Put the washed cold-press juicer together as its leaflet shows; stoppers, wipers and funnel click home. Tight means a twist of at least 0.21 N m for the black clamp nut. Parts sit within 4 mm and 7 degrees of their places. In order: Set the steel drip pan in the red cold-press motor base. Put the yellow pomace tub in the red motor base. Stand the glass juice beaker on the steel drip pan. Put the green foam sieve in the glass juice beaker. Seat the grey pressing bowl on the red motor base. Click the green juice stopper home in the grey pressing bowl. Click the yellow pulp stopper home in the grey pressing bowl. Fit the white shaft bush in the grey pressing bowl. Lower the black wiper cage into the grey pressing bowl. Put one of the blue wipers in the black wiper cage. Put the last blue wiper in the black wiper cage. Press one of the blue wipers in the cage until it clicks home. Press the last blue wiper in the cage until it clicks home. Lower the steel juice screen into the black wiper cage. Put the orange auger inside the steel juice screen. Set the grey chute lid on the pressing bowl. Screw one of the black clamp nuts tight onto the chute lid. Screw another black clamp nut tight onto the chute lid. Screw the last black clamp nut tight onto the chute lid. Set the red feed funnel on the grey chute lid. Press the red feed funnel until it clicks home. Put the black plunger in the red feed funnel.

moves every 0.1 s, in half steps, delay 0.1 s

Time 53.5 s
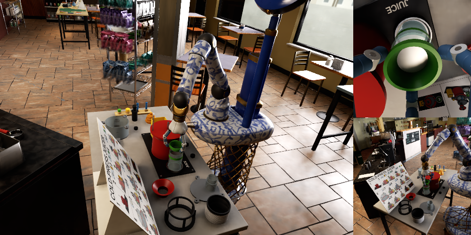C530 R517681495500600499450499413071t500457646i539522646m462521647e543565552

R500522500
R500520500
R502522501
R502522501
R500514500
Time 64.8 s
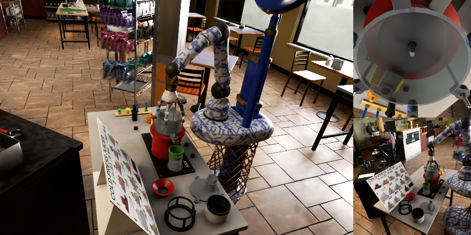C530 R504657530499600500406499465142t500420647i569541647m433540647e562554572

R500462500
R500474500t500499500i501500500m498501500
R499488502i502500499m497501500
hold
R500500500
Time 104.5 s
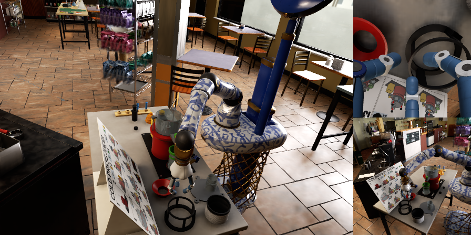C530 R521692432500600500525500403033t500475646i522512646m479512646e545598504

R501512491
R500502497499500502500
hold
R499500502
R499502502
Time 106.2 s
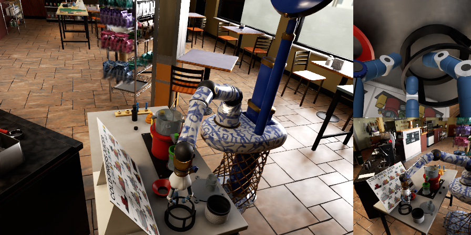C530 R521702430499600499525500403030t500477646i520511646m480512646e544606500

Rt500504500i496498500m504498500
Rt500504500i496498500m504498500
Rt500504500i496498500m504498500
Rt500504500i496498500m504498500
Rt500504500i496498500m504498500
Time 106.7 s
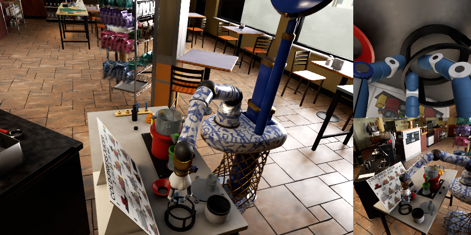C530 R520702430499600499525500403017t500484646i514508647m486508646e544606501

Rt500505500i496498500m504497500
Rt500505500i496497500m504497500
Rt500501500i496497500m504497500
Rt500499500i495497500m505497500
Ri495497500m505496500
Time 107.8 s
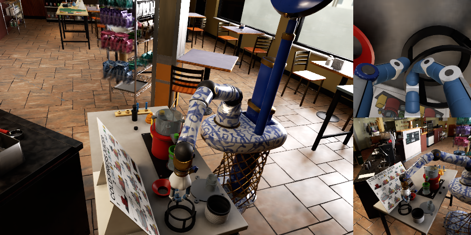C530 R520702430499600499525500403000t500489646i505504646m494504646e544606500

R500454503i481488485
R499440512
R497434525
R492428546500498500500e495440548
R488424565
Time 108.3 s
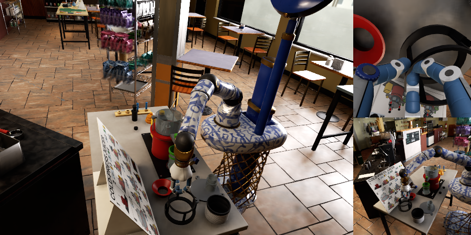C530 R520688434499600499525499403000t500490646i505504646m495504646e545594508

R487424577
R487428579503498500500
R487432579
R486432581501498498500
R483434584501498498500
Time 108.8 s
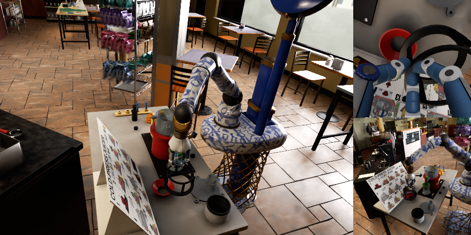C530 R516669455499600500527500404000t500490646i505504646m495504646e548575527

R485434585503498500500
R485436585503496500500
R484438587
R484438587503498500500
R486440588503496500500
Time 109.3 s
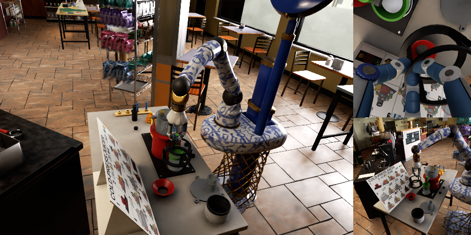C530 R512653476498600500529500404000t500490646i505504646m495504646e555565541

R484442590
R482444590
R483444592503498500500
R483446592503496500500
R482450593
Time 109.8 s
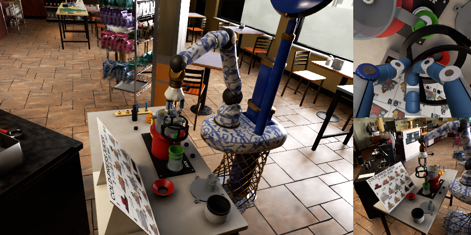C530 R507636503498600501532502405000t500490646i505504646m495504646e570556555

R482454596503498500500
R483460599503498500500
R483468599503498500500
R483486592
R486506581501498498500
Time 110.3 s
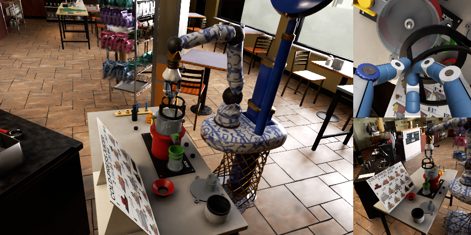C530 R503625530498600503533503406000t500490646i505504646m495504646e579554560

R491522553
R495530524
R497522508502500501500
hold
hold
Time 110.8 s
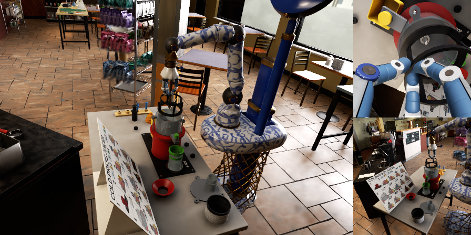C530 R501630540498600503534503406000t500490646i505504646m495504646e578554561

hold
hold
R499514502504498501500
R499528502510496503500
R499532502
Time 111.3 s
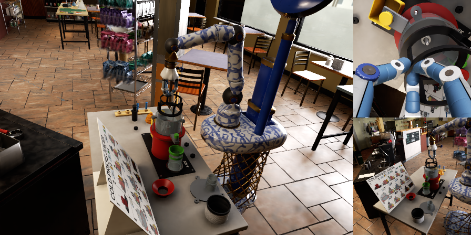C530 R501632540498600505535505406000t500490646i505504646m495504646e578554560

R500530500
R501528498
R502528494
R502530497
R500536500
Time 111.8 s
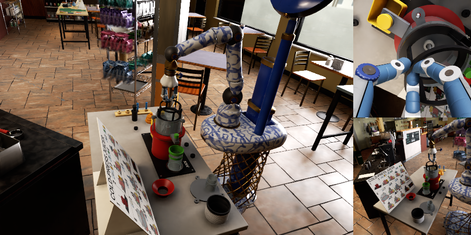C530 R501641539497600508536508407000t500490646i505504646m495504646e575554560

R500550500
R500562500
R500556500
R500544500
R500522500
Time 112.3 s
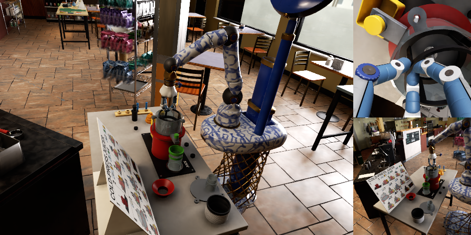C530 R500654539497600508536508407000t500490646i505504646m495504646e570556560

R500506500
hold
hold
R500496500
Rt500511494i487492490m513491490
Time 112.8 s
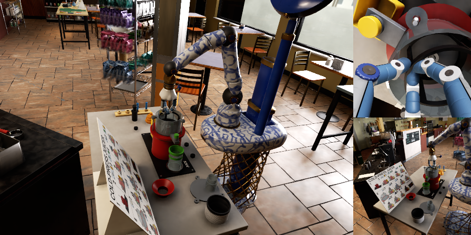C530 R500657539497600508536508407000t500490646i505504646m495504646e569556560

R502496501t500502498i499498497m501498497
R500492500t500495500i508503500m493503500
R500474500t500494501i508503501m492503501
R499458502t500495501i508503502
R493458513500504500500t500498501
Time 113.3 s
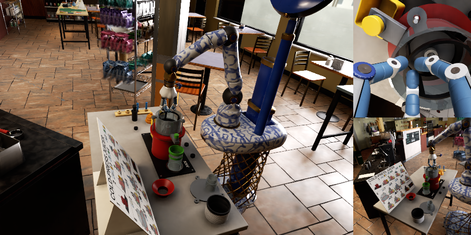C530 R500652539497600508536508407014t500484647i512507646m488507646e572555560

R485468531500508500500i502501500
R470486555499518502500t500501500
R459504577499526502500
R454518588499532502500
R453526589498538503500
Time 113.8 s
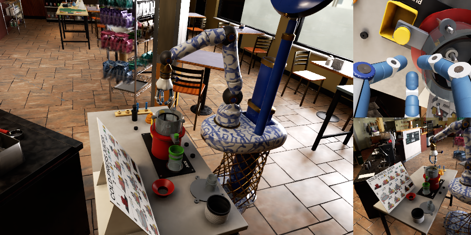C530 R493649553497600507521508402016t500484647i514508646m486508647e570556562

R454530588499542504500
R454534588499544504500
R455536586498546503500
R455536586496548505500e451524536
R455538586498550506500
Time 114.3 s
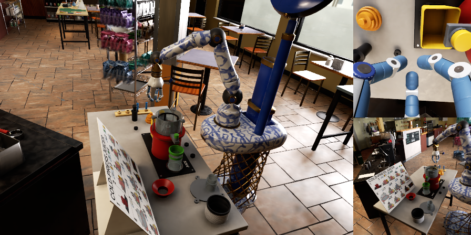C530 R480658577498600505479505402016t500484647i514508646m486508647e557561569

R455540586499550504500
R455540583498550503500
R455542583498550503500
R456542584498546503500
R455544583498546503500
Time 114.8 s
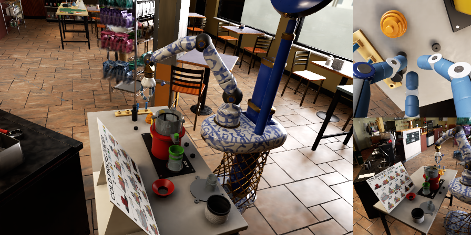C530 R468669601498600504437501423016t500484647i514508646m486508647e542571579

R456544582499544504500
R456546582499542504500
R456546582498538503500
R456548582498534503500
R459544574499528502500
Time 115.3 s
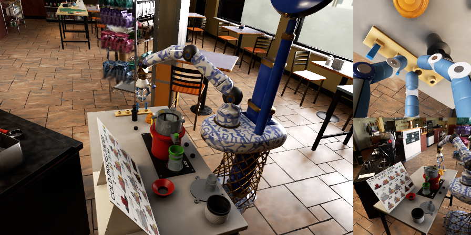C530 R454683626497600502410498456016t500484647i514508646m486508647e526594592

R464540567500524503500
R472532552500516503500
R482522532500508503500
R491510513
hold
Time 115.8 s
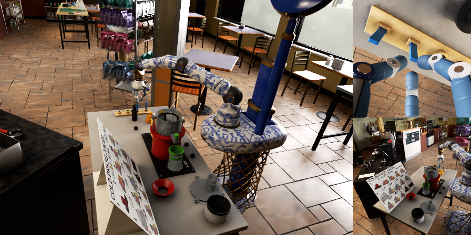C530 R448690638497600502405497468016t500484647i514508646m486508647e521610599

R498498499500500500500
hold
R500500500
Rt500497500i502501501m498501500
R500504500t500492500i507504501m493504500
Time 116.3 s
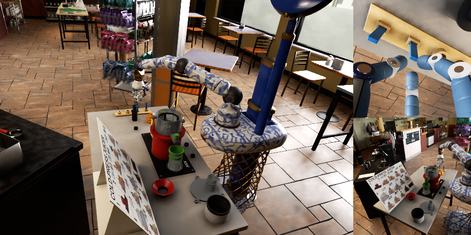C530 R448690638497600502405497468016t500484647i514508646m486508647e521611599

R500510500t500490500i508505500m492505500
R500512500500498500500t500493500
R500510500
R500510500
R500514500500498500500
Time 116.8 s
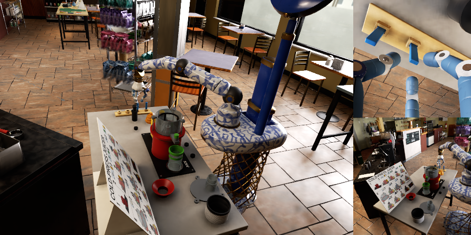C530 R448693638496600502406497467035t500474647i522513646m478513647e520612600

R500520500
R500524500
R500516500
R500504500
hold
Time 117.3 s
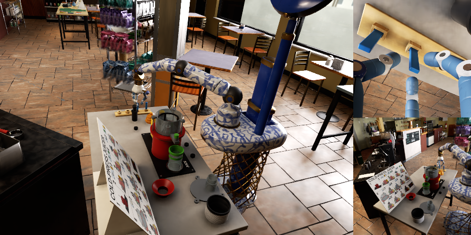C530 R448698638497600502406497466036t500474647i522513646m478513647e520615600

hold
Rt500506500i496498500m505497500
hold
Rt500506500i496498500m505497500
Rt500506500i496498500m505497500
Rt500505500i496498500m505497500
Rt500505500i496498500m505497500
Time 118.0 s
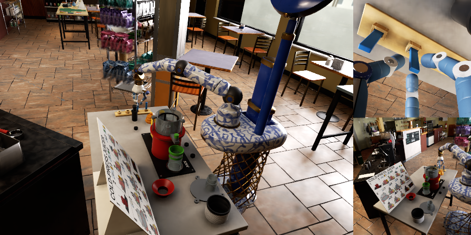C530 R448698638497600502406497466023t500481647i518511646m483510647e520615600

Rt500506500i496497500m505497499
Rt500505500i496497500m505497499
Rt500506500i496497500m505497500
Rt500506500i496498500m504497500
Rt500506500i496498500m504497500
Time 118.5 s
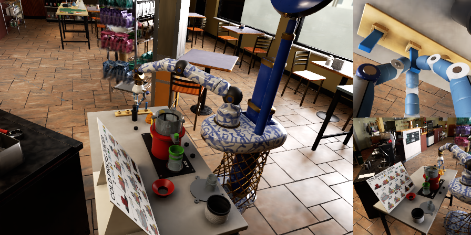C530 R448698638497600502406497466008t500490647i513507647m490506647e520615600

Rt500502499i497498499m503498498
Rt500505496i492495495m509495494
Rt500509494i487493492m514493491
R500488500t500510494i486493491m515493491
R500468500m514493491
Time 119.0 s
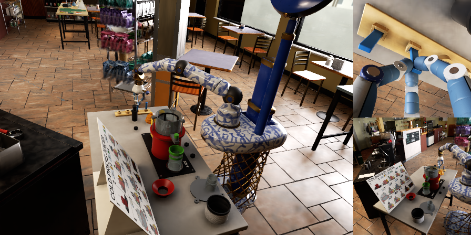C530 R448698638497600502406497466002t500493646i510505646m492504646e520615600

R506450492500502500500
R515440479500504500500
R526432464500510500500
R535430449500516500500
R543432437498520499500
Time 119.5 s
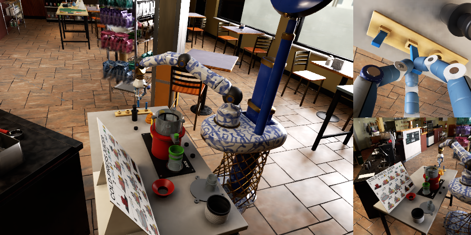C530 R451684634496600503405497470001t500494646i510505646m492504646e523601596

R546434432498522499500
R548436431498526499500
R549440429500530497500
R549442429500532497500
R547444428497534498500
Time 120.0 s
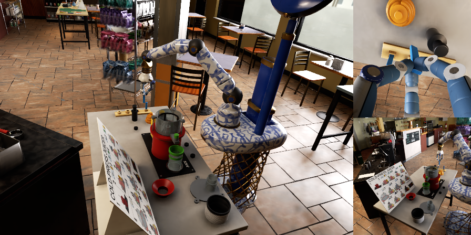C530 R463667616496600503400496492001t500494646i510505646m492504646e536577582

R550444428497536498500t500508495i487495492m514494491
R550446428500538497500
R548448426500538497500
R550450425498540499500
R552450424498542499500
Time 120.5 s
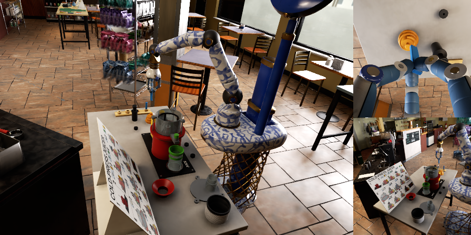C530 R477652596497600503404496526001t500494645i510506646m493504646e552563570

R551450423500542497500
R551454423500542497500
R551456423498542499500
R552456421498542499500t500508496m514495492
R553460420500540497500
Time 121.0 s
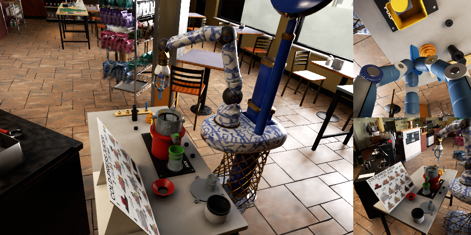C530 R491639575498600503421496561001t500494645i510506646m493504646e571555563

R554464418500538497500
R554466418500538497500
R555470417498536499500
R557478415498534499500
R554494418500530497500
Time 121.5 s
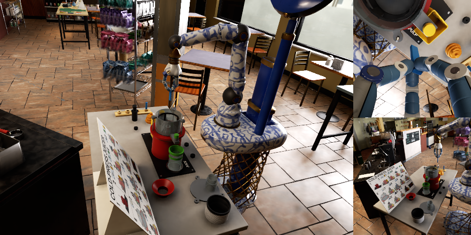C530 R507629553499600503447497585001t500494645i510506646m493504646e586553562

R550514425500524497500
R538530441498518499500
R522542466
R508538486
R502518497500502500500
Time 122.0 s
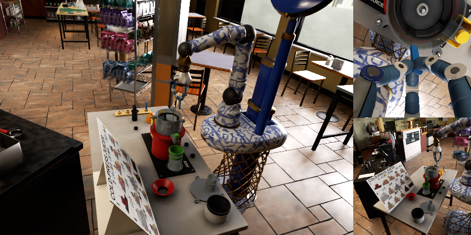C530 R518634536500600503465497594001t500494645i510506646m493504646e591552562

Rt500507496i486495492m515495491
R500498500
hold
hold
R504506498499498504500
